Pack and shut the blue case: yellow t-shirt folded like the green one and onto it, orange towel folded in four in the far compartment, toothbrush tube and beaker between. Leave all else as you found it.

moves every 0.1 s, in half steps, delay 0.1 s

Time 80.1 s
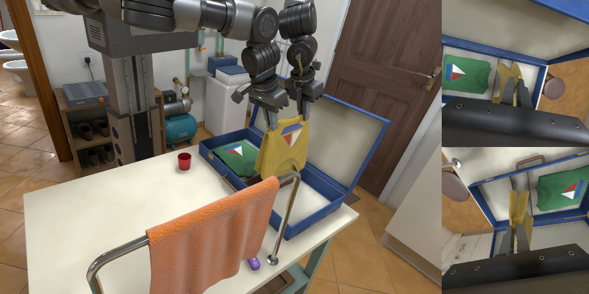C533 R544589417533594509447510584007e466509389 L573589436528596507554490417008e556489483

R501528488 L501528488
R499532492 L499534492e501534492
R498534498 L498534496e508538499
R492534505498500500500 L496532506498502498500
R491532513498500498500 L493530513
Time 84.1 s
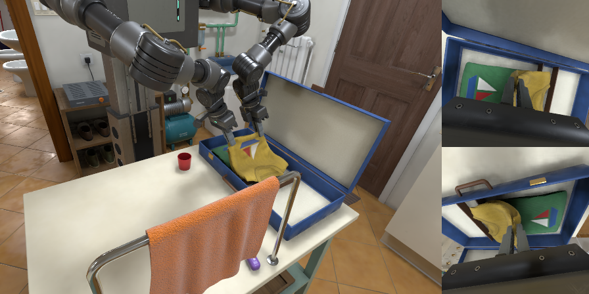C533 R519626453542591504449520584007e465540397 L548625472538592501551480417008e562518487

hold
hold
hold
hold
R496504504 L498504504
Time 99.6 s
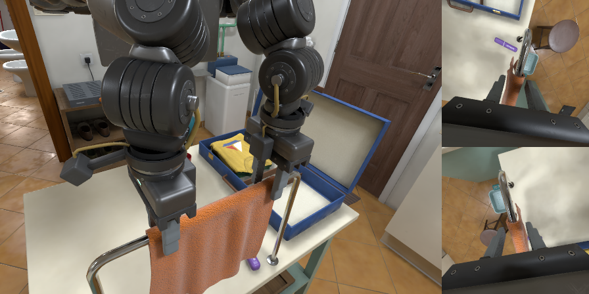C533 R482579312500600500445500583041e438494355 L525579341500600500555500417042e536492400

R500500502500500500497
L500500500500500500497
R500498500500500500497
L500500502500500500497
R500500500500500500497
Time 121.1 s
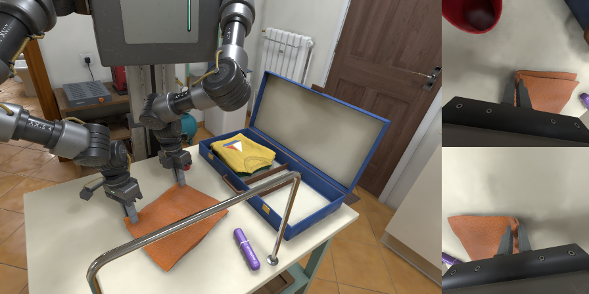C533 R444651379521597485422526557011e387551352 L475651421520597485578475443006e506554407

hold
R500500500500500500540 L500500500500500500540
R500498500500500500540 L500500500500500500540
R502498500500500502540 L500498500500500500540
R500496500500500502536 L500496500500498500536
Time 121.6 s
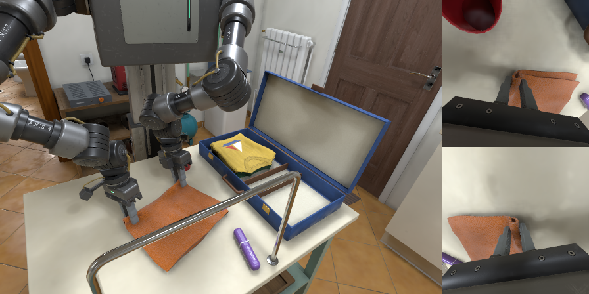C533 R444651379521597485422526557034e387551352 L474651421520597485578475443034e506554407

hold
R500496502 L500496500500500500500
R500496500502500500500 L500496500
R500496500 L500496500
R500496500 L500496500502500502500
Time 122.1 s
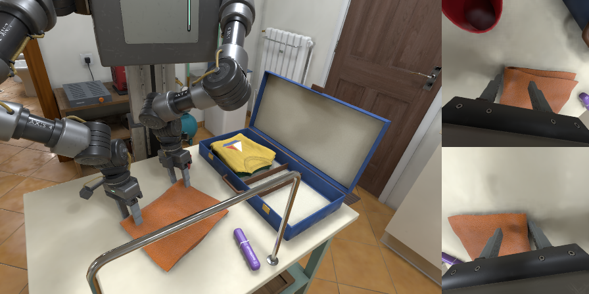C533 R444650379520597486422525558056e387550352 L474650421520597485578475443056e506553407

hold
hold
hold
R498484500502500504500 L504486502502500502500
R496468500504504506500 L506468502504504504500
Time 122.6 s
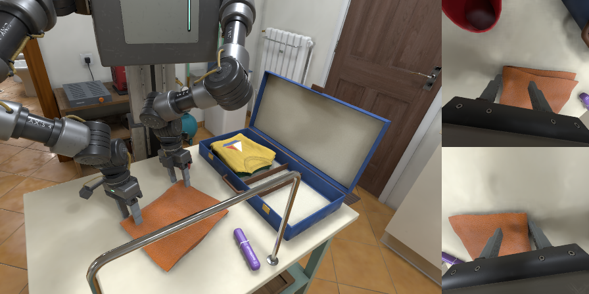C533 R444649380520597486422524558056e388549351 L474649421519597487578477442056e508552406

R494448504507510508500 L514450495506510506500
R495442508511518509500 L521444490509518507500
R495448510511526507500 L527450480510526505500
R497462510510532505500 L530464474510532503500
R499474512508536503500 L529474466508536501500
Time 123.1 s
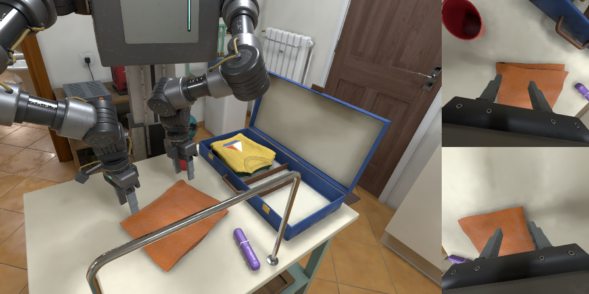C533 R443637381513599491432515572056e393541348 L480637418513599491568485428056e519542402

R501480510506538502500e524484494 L529480464506536500500
R501484512506538500500e522486496 L527484464506538500500
R501486510506538500500e516490497 L529486466506538500500
R503490510506536502500 L529488466506538500500e536468497
R505490510506536502500 L527490464506536500500e534468497
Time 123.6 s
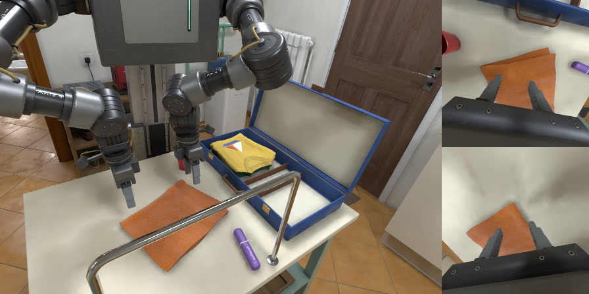C533 R443633384510599493459511590056e398539347 L487633409510599493542489410056e530534401

R505492510506536500500 L525492464506536500500e532472499
R505496510504538500500 L525496466506536502500e530476502
R507496509504538502500 L523496466506538502500e528476502
R509500511506538502500 L521498464504538502500e524480502
R511500513506536502500 L519500462504538502500e522484502
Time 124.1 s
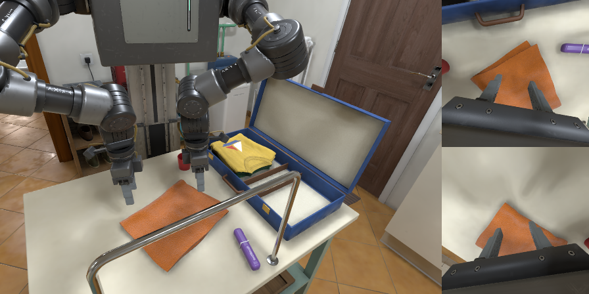C533 R444632386507600495490506599056e402539348 L493632400508600495511494401056e537527401

R513502515506536502500 L515502463504536502500
R517502517504536502500 L509502461504536502500
R522504518504538504500 L507502457504538502500
R526506520504538504500 L503504456504538502500
R528506522504538504500 L500506454504538504500e498502500
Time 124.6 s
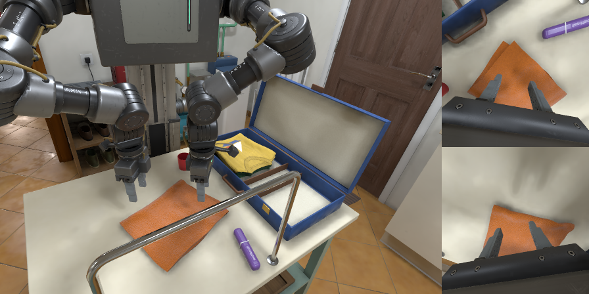C533 R449633390504600497522502598056e410541349 L495633390505600497479498402056e538525401

R530508524504536502500 L496508454504536504500e498514502
R532510526502536502500 L494510454504536504500e492516501
R534512525502536504500 L490512453502538504500e486518499
R534514525502536504500 L490514453502536504500e482518499
R530514522502530502500 L491514463502530502500e478516498
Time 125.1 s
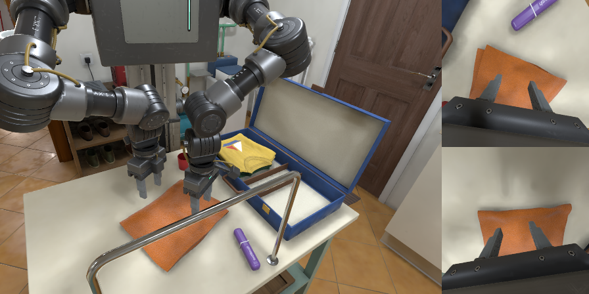C533 R457636396500600499551501586056e421545354 L494636378501600499450500414056e536528401

R521510516502522502500 L492510471500522502500e482508497
R511504507502512500500
R504502504 L500500494500504500500
L500500500
hold
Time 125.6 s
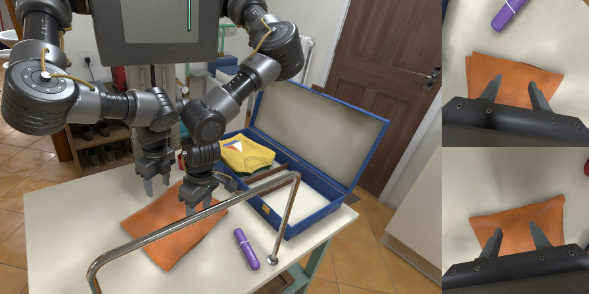C533 R460637398500600500560500580056e423547355 L493637374500600500441500419056e533529400

hold
hold
R498504500 L498506500
R496512500500502500500 L494512500500502500500e498520504
R496522500 L490522503500504500500e497536508
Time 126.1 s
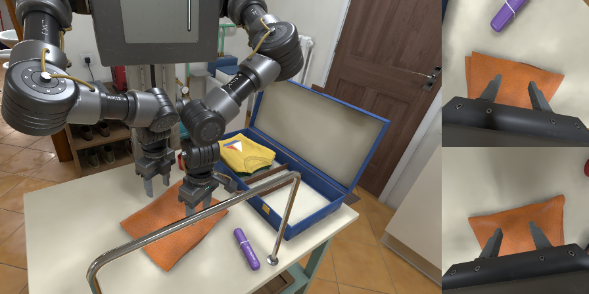C533 R460638398500600500560500580056e423548355 L492638374500600500441500420056e533531401

R496528500500504500500 L488528503500504500500
R496530502 L488532501
R494532502500504500500 L488532501500502500500e485532507
R496534502 L492534501500502500500e489542511
R498534500 L494534500
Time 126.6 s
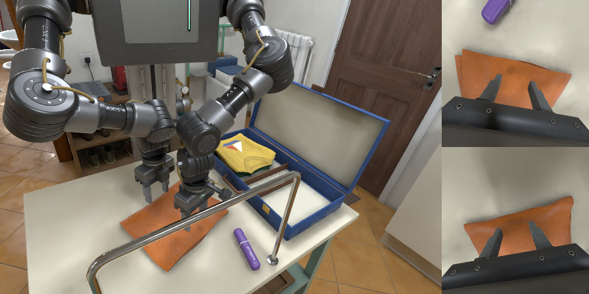C533 R459646399500600500562500578056e420553357 L489646375500600500439500421056e530540403

R498534500 L498536500
R500532500 L500534500
R500528500 L500528500
R500520500 L498520502
R500510500
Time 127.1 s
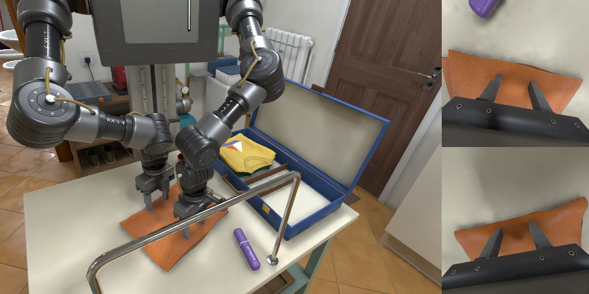C533 R458653399500600500562500578056e419557360 L489653375501600500438500421056e527546404

hold
L500504500
hold
hold
R500506500500500500497 L500504500500500500497
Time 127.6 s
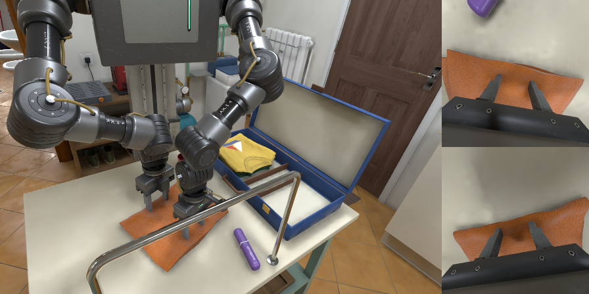C533 R459653399500600500562500578056e419558360 L489653375501600500438500421056e527546404

hold
R500504500500500500497 L500504500500500500497
R498504500500502500497 L502504500500500500497
hold
R498506500500500500497 L500504502500500500497
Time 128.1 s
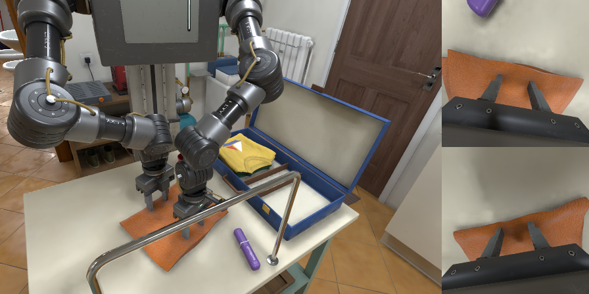C533 R459653399500600500563500578051e419558360 L489653375501600499438500421053e527546404

hold
R498504500500500502497 L502504500500500500497
hold
R500506500500500500497 L502504500500500500497
L500504500500500500497
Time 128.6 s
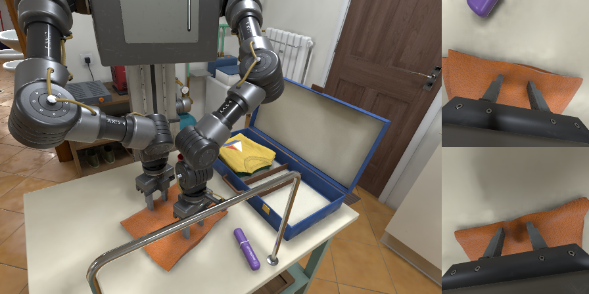C533 R459653399500600499562501578044e419558360 L489653375501600499438500421048e527546404

R498504500502500500497 L500504500502500500497
hold
R498506498500500500497 L502504500500500500497
hold
R500504500500500500497 L502504502500500500497
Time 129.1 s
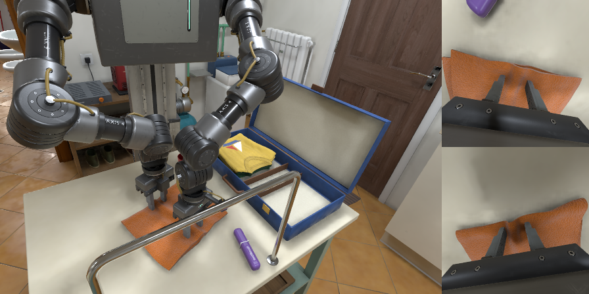C533 R458653399501600500562500578039e419558360 L489653375501600499438500422043e527546404

hold
R500506500500500502497 L502504500500500500497
hold
R498504500500500500497 L502504500500500500497
hold
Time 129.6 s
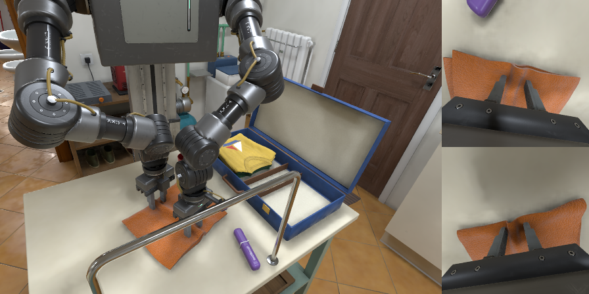C533 R459653399500600499562500578032e419558360 L489653375501600499438500422036e527546404

R498506500500500500497 L500504500502500500497
hold
R498504500500502502497 L502504500500500500497
Re504498500
R500506500502500500497 L502504500500500500497
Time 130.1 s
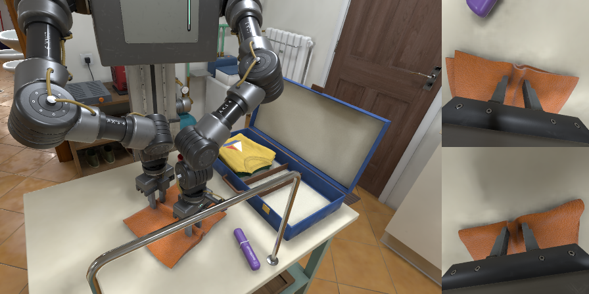C533 R459653399500600499563501578028e419558360 L489653375501600499438500422031e527546404

hold
R500504500500500500497 L500504500500498500497
hold
R500506500500500500497 L502504502500500500497
hold
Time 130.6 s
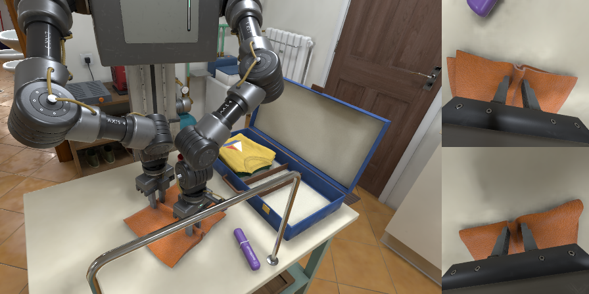C533 R459653399500600499562500578024e419557360 L489653375500600499438500422024e527546404

R498504500500500500497 L502504500500500500497
hold
R500506500500500500497 L502504500500500500497
hold
R500504500502500500497 L502504500500500500497
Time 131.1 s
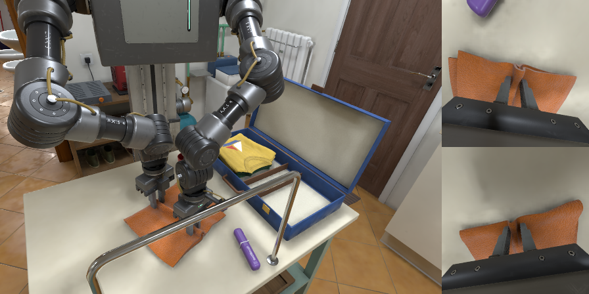C533 R458653399500600499562500578022e419557360 L489653375500600499438500422021e527546404

hold
R500506500500500500497 L502504500502500500497
R500506500500500500497
R500504500500500500497 L500504500500500500497
R500504500502500502497
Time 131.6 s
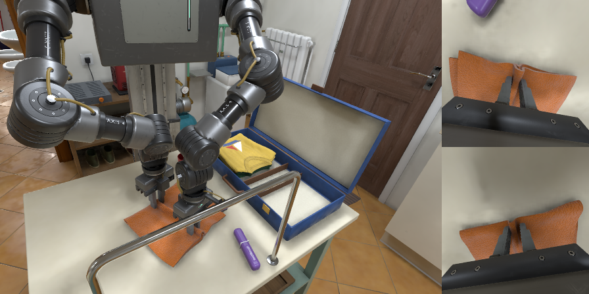C533 R458653399500600499562500578020e419557359 L489653375500600500438500422016e527546404

R500506500500502502497 L502504500500500500497
R500506500500502500497
R500504500500500500497 L502504500500500500497
R500506500500500500497 L502504500500498500497
R500506500500500500497 L502504500500498500497
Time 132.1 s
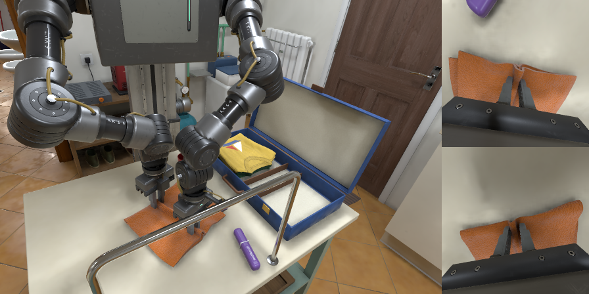C533 R458653399500600500562501578019e419557360 L489653375500600499438500422014e527546404

R500504500500500500497 L502504500500500500497
R500506500502500500497 L502504500500500500497
R500506500502500500497
R500506500500500500497 L502504500500500500497
R500506500500500500497 L502504500500500500497
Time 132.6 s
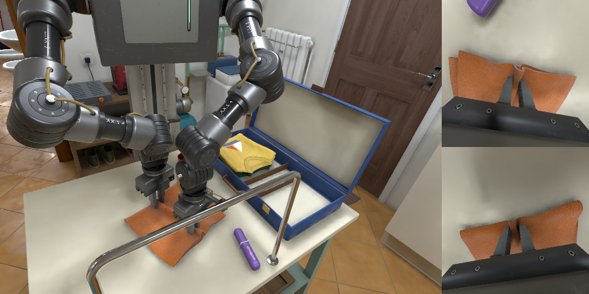C533 R458653399500600500562500578019e419557360 L489653375500600499438500421014e527546404

R500504502500500500491 L502504500500500500494
hold
R500506500
hold
R500506500500500500493 L500504500502500500495
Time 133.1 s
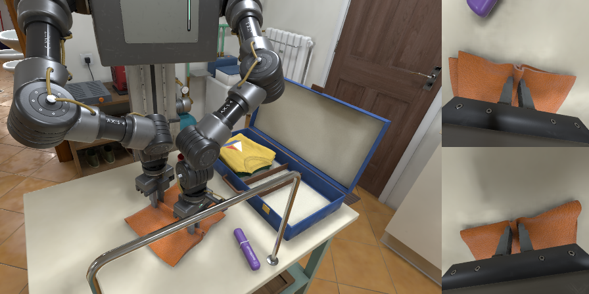C533 R458653399500600500562500578015e419557360 L489653375500600499438499421012e528546405

hold
hold
hold
hold
hold
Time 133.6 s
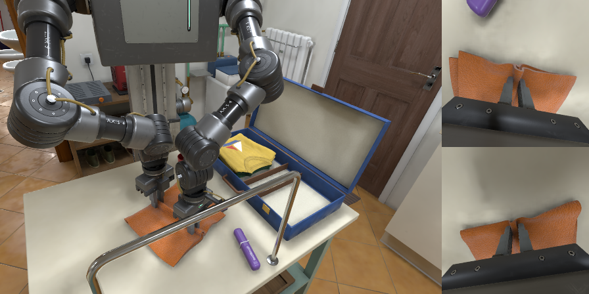C533 R458653399500600499562500578014e419557360 L489653375500600500438500422012e527546404

hold
R500496500 L502496500
R500486500 L502486500
R500474502 L502472500
R500464502 L500460500
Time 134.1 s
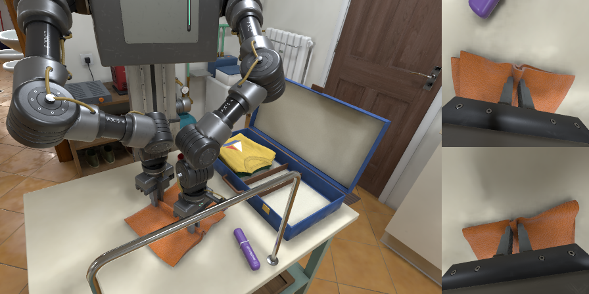C533 R458650399500600500562500578012e419556359 L489651375500600500438500422012e529544404

R500458502500500500495e511470487 L500456502500498500500
R500456500500500500495 L500454502
R500454500 L502456500
R500456500502498502500 L502456500
R502456500e521456486 L500456502500498500500
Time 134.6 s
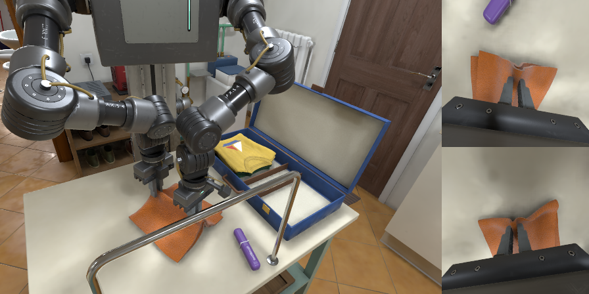C533 R458639399500600500562500579011e422549356 L489639375500600500439500421012e533537402

R502456502500498500500e529444486 L502456504
R502456500e527446488 L502456502500498500500
R500456502500498500500e511464491 L504456504500498500500
R502458500500496502500e492498495 L504456504500496500500
R502458500502496500500e474528502 L504456504
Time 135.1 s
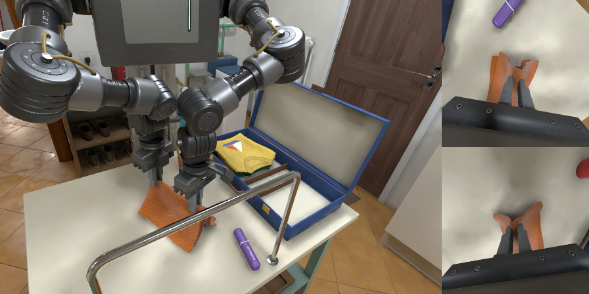C533 R459628399500600500560500580011e425539353 L490628376500600499440499420012e537530401

R502460498502494500500e480520500 L506458504500496500500
R504460494500492500500 L506458506500494500500
R506458494498490500500 L511458509502490500500
R508460497500488502500e517458493 L515460513502488500500e518468501
R508460499500486502500e522452494 L519462513500486500500
